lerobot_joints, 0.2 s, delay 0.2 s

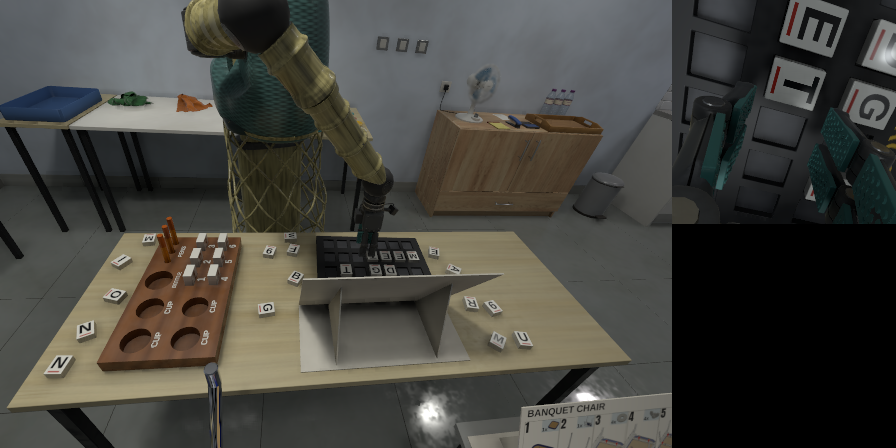R joints 103 0 42 105 -88 -40 -151, 576 119 71, 0 0 -100, 93 -36 0, 52. Torso joints 832. Base. Camera 1206 -332 705, -71 38 -59, 41 91 9
{"j1.pos": 102.7, "j2.pos": -0.2, "j3.pos": 41.6, "j4.pos": 104.7, "j5.pos": -87.9, "j6.pos": -40.4, "j7.pos": -150.8, "grip.pos": 47, "t1.pos": 831.7, "forward.pos": 0.0, "left.pos": 0.0, "turn_left.pos": 0.0}

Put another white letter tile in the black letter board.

{"j1.pos": 108.6, "j2.pos": 8.3, "j3.pos": 37.4, "j4.pos": 118.0, "j5.pos": -96.0, "j6.pos": -38.3, "j7.pos": -142.6, "grip.pos": 52, "t1.pos": 830.7, "forward.pos": 0.0, "left.pos": 0.0, "turn_left.pos": 0.0}
